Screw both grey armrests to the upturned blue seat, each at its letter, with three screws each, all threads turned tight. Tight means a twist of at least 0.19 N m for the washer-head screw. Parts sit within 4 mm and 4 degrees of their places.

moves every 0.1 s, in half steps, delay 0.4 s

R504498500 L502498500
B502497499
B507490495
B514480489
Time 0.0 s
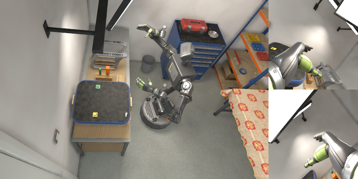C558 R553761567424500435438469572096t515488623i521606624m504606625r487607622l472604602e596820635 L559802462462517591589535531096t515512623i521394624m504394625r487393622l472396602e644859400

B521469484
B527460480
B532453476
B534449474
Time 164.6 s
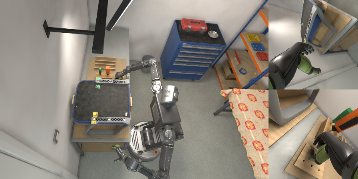C558 R509925541501600500400501491009t518530606i518564608m506544574r490540566l478539559e594834539 L509848313443581491514499401073t515497625i521409626m504409625r487409622l473408608e597844275

hold
R502498498
Rt499503500i500495500
hold
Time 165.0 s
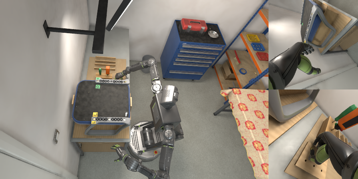C558 R509929541501600500400501491009t518530606i518564608m506544574r490540566l478539559e591835539 L509848313443581491514499401073t515497625i521409626m504409625r487409622l473408608e597844275

Rt500503500i501495500
Rt500503500i500495500
Ri500495500
Rt500503500i500495500
Rt500497500i501495500
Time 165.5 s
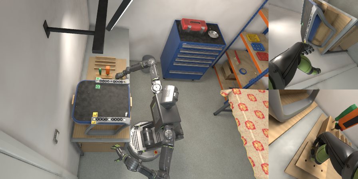C558 R509930541501600500400501491005t517532606i518560608m506544574r490540566l478539559e591835539 L509848313443581491514499401073t515497625i521409626m504409625r487409622l473408608e597844275

Rt500500499i500498499
Rt501503498i501498498m500500497r500500497l501500498
Ri500500498
Rt500504499i500498499m500500497r500500497l501500497
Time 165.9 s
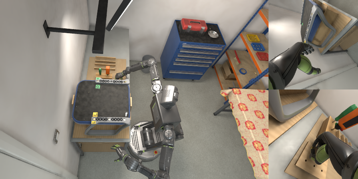C558 R509929541501600500400501491000t517534607i519556608m506544574r490540566l478539559e591835539 L509848313443581491514499401073t515497625i521409626m504409625r487409622l473408608e597844275

Rt500503499m500500497r500500497
Rm500500497l500500498
Rm500500497r500501498l500501498
hold
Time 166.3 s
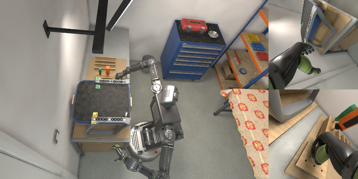C558 R509929541501600500400501491000t518534606i519555607m506544571r490540563l479539558e591835539 L509848313443581491514499401073t515497625i521409626m504409625r487409622l473408608e597844275

R500492500
R500480500m500500499r500501498l500501499
R500466500t500502499
R502456498r500501500
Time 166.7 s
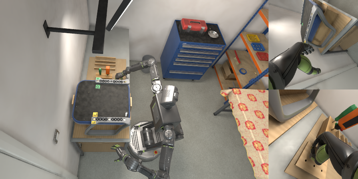C558 R509929541501600500400501491000t518535606i519555608m507544568r490540561l479540555e591835539 L509848313443581491514499401073t515497625i521409626m504409625r487409622l473408608e597844275

R502440498m500500501l501499500e532492503
R502422500l501499501e540492502
R500406500
R500396498
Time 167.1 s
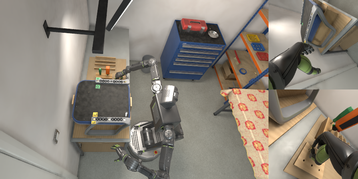C558 R509925541501600500400501491000t518534606i519555608m507544567r490541559l478541554e593834539 L509848313443581491514498401073t515497625i521409626m504409625r487409622l473408608e597844275

R502392498
R500390500
R500390500498502500500
R500392498
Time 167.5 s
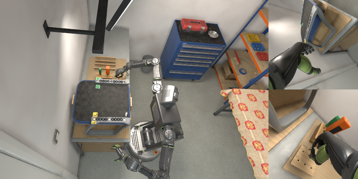C558 R509908541501600501400501491000t518534606i519555608m507544568r490542560l479540555e601832539 L509848313443581491514499401073t515497625i521409626m504409625r487409622l473408608e597844275

R500390496
R497390492500498500500
R492396479
R485402463500496500500t500503499i500496498
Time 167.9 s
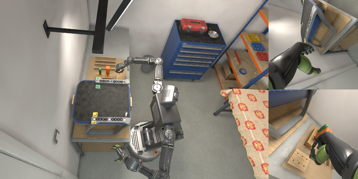C558 R509885541501600500400501492000t518534606i519555608m507544568r490542560l479540555e606830539 L509848313443581491514499401073t515497625i521409626m504409625r487409622l473408608e597844275

R477416444500492500500i501496498m500500499
R469434425500490500500i500497499
R462456408500490500500m499500500
R461476402500488500500m500500501
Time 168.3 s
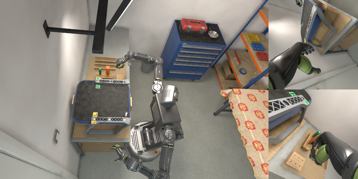C558 R508862538501600500400501491000t518534606i519555608m507544568r490542560l479540555e605829539 L509848313443581491514498401073t515497625i521409626m504409625r487409622l473408608e597844275

R461490400500486500500
R459496400500488500500
R461498402498488500500
R464498406498488500500
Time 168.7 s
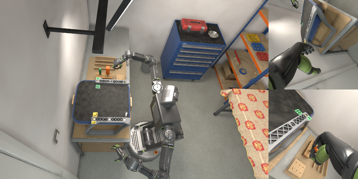C558 R501850522500600501401501484000t517534607i519555608m506544567r490542560l479540555e593831539 L509848313443581491514498401073t515497625i521409626m504409625r487409622l473408608e597844275

R473502423500492502500
R487512445500496502500
R497514466
R501506486500498500500
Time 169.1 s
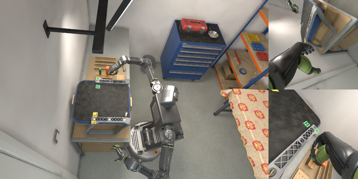C558 R492850501501600500403501474000t517534607i519555608m507544568r490542560l479540555e577835536 L509848313443581491514498401073t515497625i521409626m504409625r487409622l473408608e597844275

R502500498
hold
hold
hold
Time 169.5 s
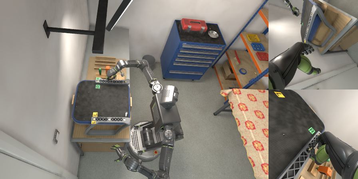C558 R489852490501600500404501471000t517534607i519555608m507544568r490542560l479540555e569836534 L509848313443581491514499401073t515497625i521409626m504409625r487409622l473408608e597844275

hold
hold
R504498500
hold
hold
R502498500
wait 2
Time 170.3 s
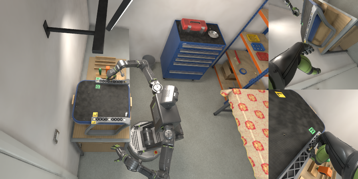C558 R489852490501600500404501471000t517534607i519555608m507544568r490542560l479540555e569837533 L509848313443581491514499401073t515497625i521409626m504409625r487409622l473408608e597844275

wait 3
R502504502496500500500
R502512502490500501500
R504514502
R504512502
R502512498
R502514498
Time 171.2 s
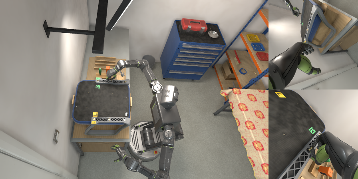C558 R489853491501600498404500471000t517534607i519555608m507544568r490542560l479540555e570837534 L509848313443581491514499401073t515497625i521409626m504409625r487409622l473408608e597844275

R502514498
R502512498
R502508498
R502506498
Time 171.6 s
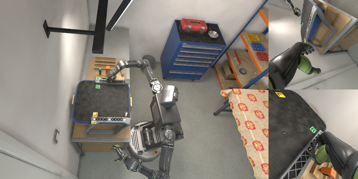C558 R489857491500600496404499471000t517534607i519555608m507544568r490542560l479540555e572837535 L509848313443581491514499401073t515497625i521409626m504409625r487409622l473408608e597844275

R502504500
R502504500
hold
hold
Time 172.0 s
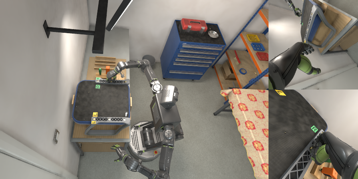C558 R489859490500600496404499471000t517534607i519555608m507544568r490542560l479540555e573837535 L509848313443581491514499401073t515497625i521409626m504409625r487409622l473408608e597844275

hold
hold
hold
hold
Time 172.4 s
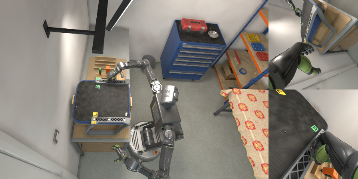C558 R489860490500600496404499471000t517534606i519555608m507544568r490542560l479540555e574837535 L509848313443581491514499401073t515497625i521409626m504409625r487409622l473408608e597844275

R502498500
R502500500t501502499
Rt500501500i500499500
Rt500499500i500501500
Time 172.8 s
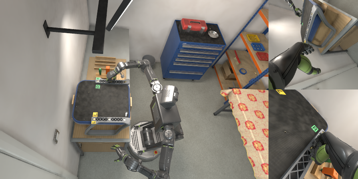C558 R489860490500600496404499471000t517534607i519555608m507544568r490542560l479540555e574837535 L509848313443581491514499401073t515497625i521409626m504409625r487409622l473408608e597844275

Rt500497499i500505500
Rt500495499i499507500
Rt500495500i499508500m500500502r500500502l500500502
Rt500499500i499507500m500500504r500498503l500500503
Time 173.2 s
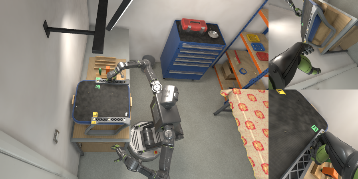C558 R489861490500600496404499471000t517534607i519554608m507544568r490542560l479540555e574837535 L509848313443581491514499401073t515497625i521409626m504409625r487409622l473408608e597844275

Ri499505500m500500505r500499505
Rr500499503
Ri500499500m500500502r500500502l500500502
R502494500i500499500r500500501
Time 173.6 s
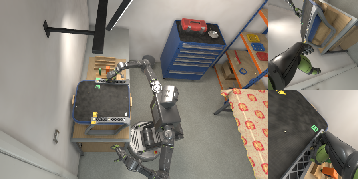C558 R489861490500600496404499471009t517529606i518562608m507544569r490542561l479540556e574837535 L508848313443581491514499401073t515497625i521409626m504409625r487409622l473408608e597844275

R504474500m500500501
R506452499500498500500r500500501l500499501
R514446499502490502500
R524454498504482504500
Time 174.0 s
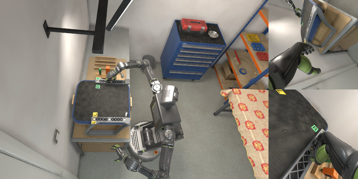C558 R489861490500600496404499471009t518530606i518564608m507544573r490540565l479540558e574837535 L509848313443581491514499401073t515497625i521409626m504409625r487409622l473408608e597844275

R532470499505478508500
R536486499507474509500
R538494501507472509500
R536496499505472508500
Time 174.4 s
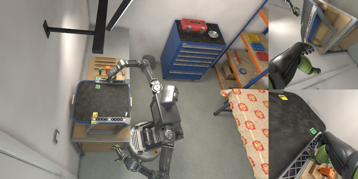C558 R491852490499600497406498466009t518530606i518564608m507544574r490540566l478539560e572837535 L508848313443581491514499401073t515497625i521409626m504409625r487409622l473408608e597844275

R536496499505472508500
R538496499505470508500
R538496499505470508500
R536496501505472508500e534494507
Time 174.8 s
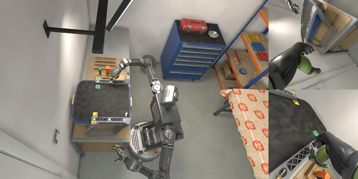C558 R498849490493600501414495449009t518530606i518564608m507544574r490540566l478539560e578835537 L509848313443581491514499401073t515497625i521409626m504409625r487409622l473408608e597844275

R536496501507472509500e532498505
R536496499507472509500e532498505
R538496499505472508500
R538496499505472508500
